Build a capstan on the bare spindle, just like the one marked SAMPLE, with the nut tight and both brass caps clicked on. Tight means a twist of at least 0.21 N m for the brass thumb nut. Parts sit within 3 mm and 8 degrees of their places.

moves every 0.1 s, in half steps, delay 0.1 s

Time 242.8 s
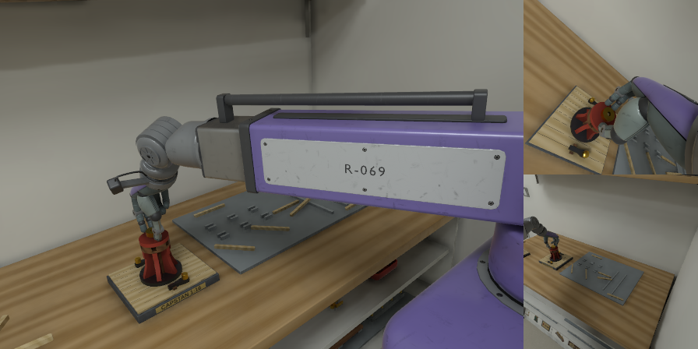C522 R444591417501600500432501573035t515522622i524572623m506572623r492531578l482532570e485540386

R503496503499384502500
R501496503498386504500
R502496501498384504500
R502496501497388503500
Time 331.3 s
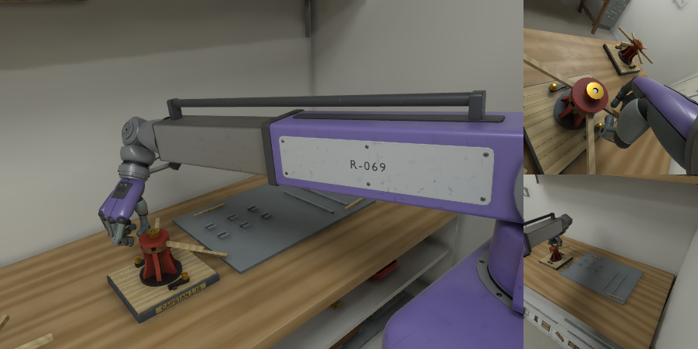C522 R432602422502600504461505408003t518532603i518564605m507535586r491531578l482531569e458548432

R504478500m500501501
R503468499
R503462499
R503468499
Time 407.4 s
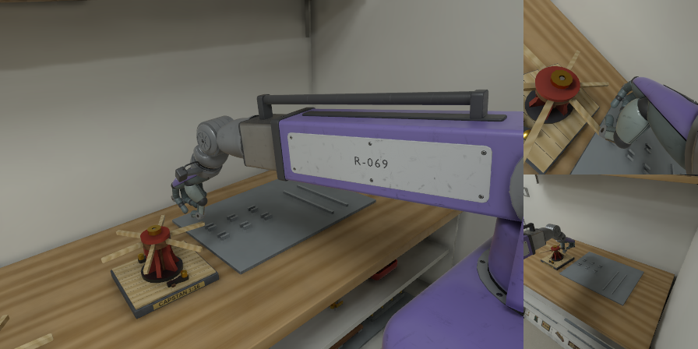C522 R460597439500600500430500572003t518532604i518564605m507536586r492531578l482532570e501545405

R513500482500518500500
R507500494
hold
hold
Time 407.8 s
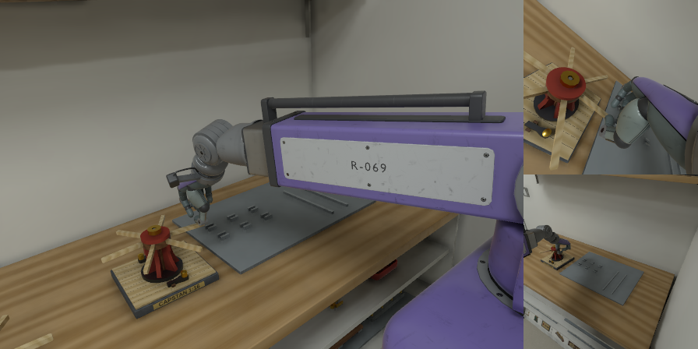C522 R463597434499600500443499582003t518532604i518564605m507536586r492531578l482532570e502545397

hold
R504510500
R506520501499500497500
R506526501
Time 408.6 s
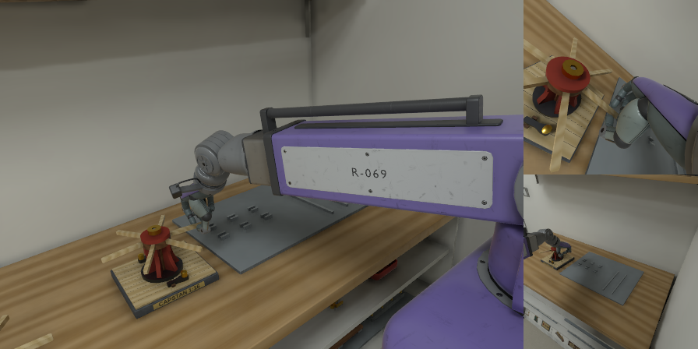C522 R463603434500600500442500582003t518532604i518564605m507536586r492531578l482532570e502549398

R498500504
R497498505
hold
R501498503
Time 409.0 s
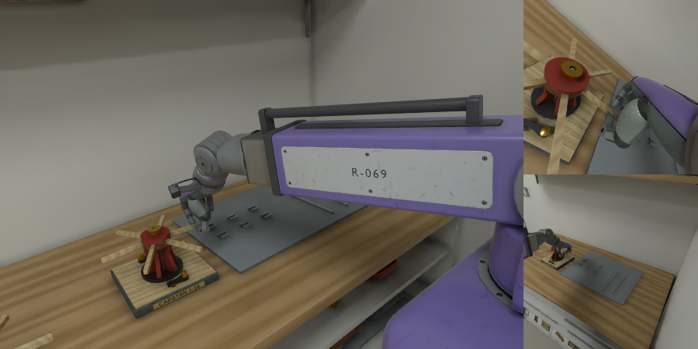C522 R463603435500600500442500582003t518532604i518564605m507536586r492531578l482532570e501549398

hold
hold
R502498501
hold
hold
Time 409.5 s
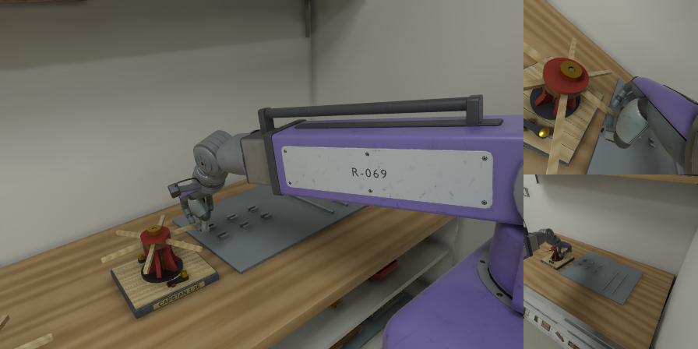C522 R463603435500600500442500582003t518532604i518564605m507536586r492531578l482532570e501549399

hold
R502498501
R501498503
R500498504
R500498504
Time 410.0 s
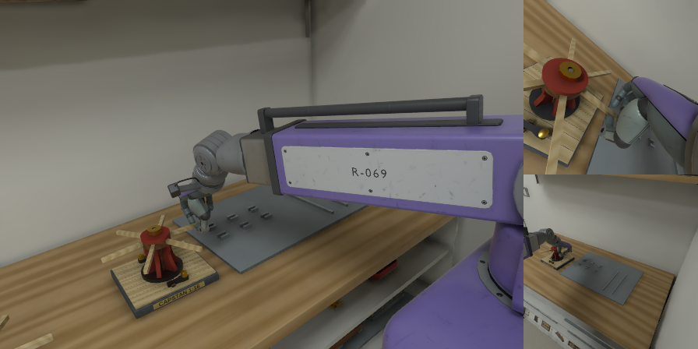C522 R462603435500600500442500582003t518532604i518564605m507536586r492531578l482532570e501549399

hold
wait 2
R502498501
R499498502
hold
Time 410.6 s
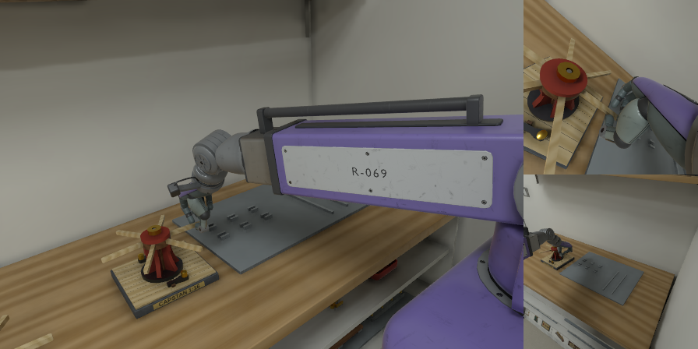C522 R462603436500600500442500582003t518532604i518564605m507536586r492531578l482532570e501549400

hold
hold
R505490498
R503478493500504500500
R489464482500518500500
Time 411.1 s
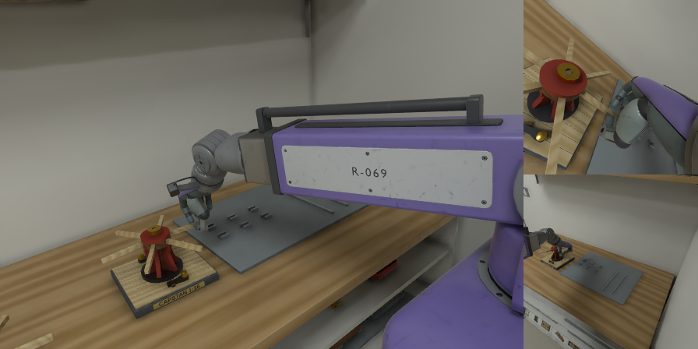C522 R462602436500600500442500582003t518532604i518564605m507536586r492531578l482532570e500549400

R469456468500536500500
R451458449500554500500
R441462433500566500500
R437474421500572500500
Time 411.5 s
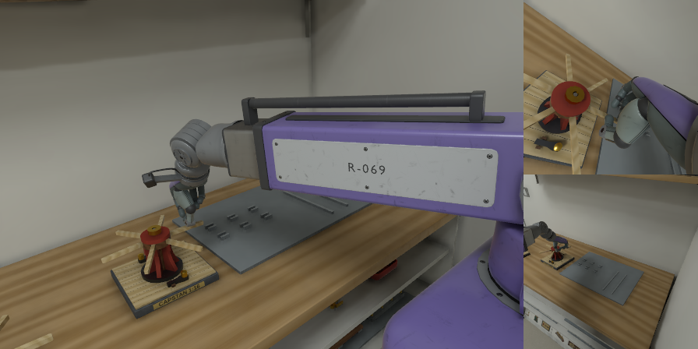C522 R457595430500600500461500592003t518532604i518564605m507536586r492531578l482532570e492543392

R439482413501572498500
R444494402501572498500
R445500394500572500500
R448504388498570499500
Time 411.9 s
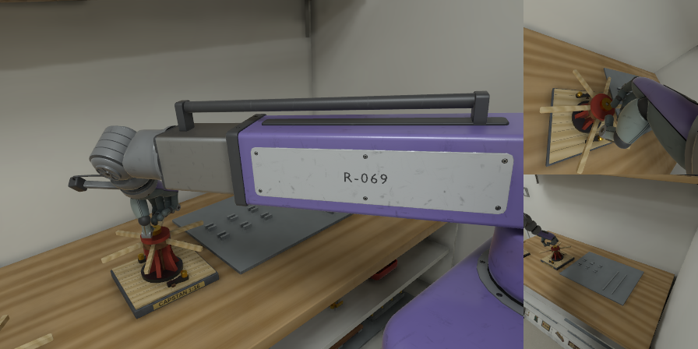C522 R444591413500600500510500600003t518532604i518564605m507536586r492531578l482532570e469540376

R452506388498566499500
R462506397499558497500
R471504410499548497500
R481502436496532498500
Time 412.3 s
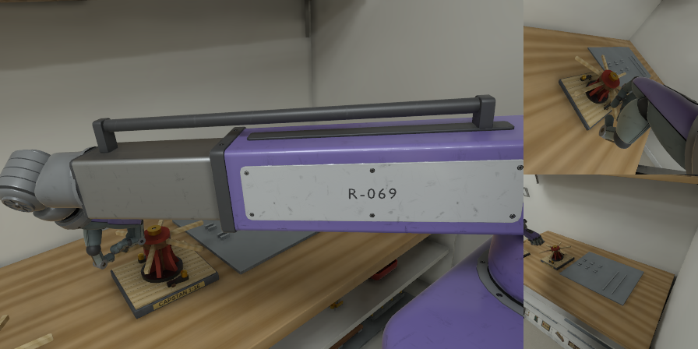C522 R435592391500600501553499585003t518532604i518564605m507536586r492531578l482532570e448541360

R488502459496520498500
R496502480498510499500
hold
hold
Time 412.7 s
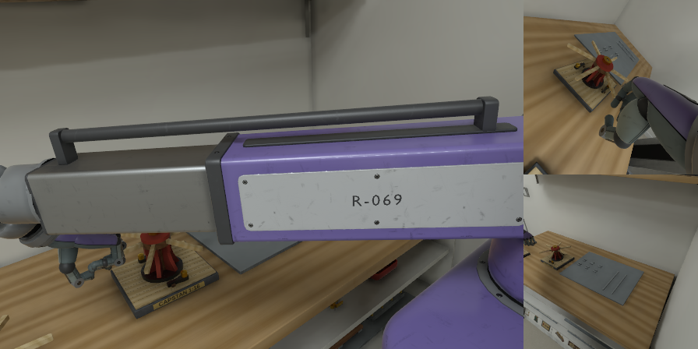C522 R432593382501600501566499575003t518532604i518564605m507536586r492531578l482532570e441542355

R502498501
hold
hold
hold
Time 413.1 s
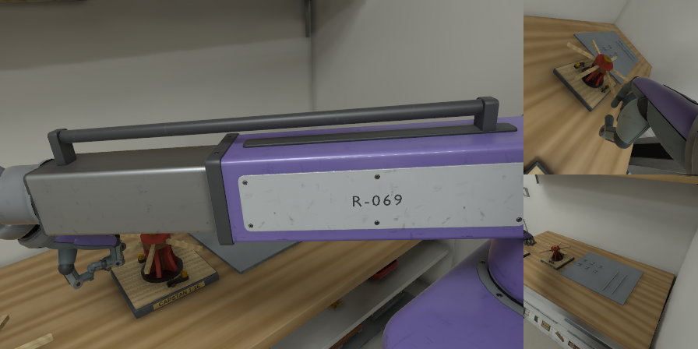C522 R432593382501600500566499575003t518532604i518564605m507536586r492531578l482532570e441542355

hold
hold
hold
hold
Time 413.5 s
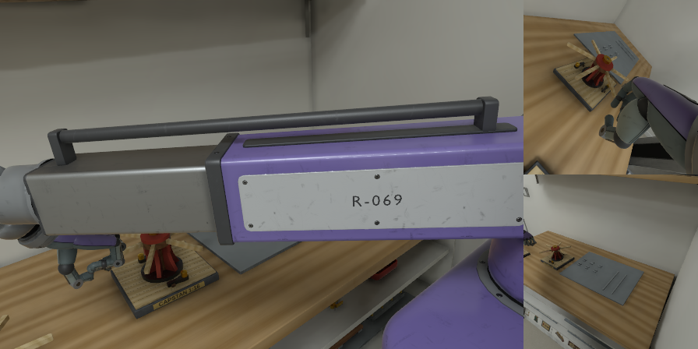C522 R432593382501600500566499575003t518532604i518564605m507536586r492531578l482532570e441542355

done
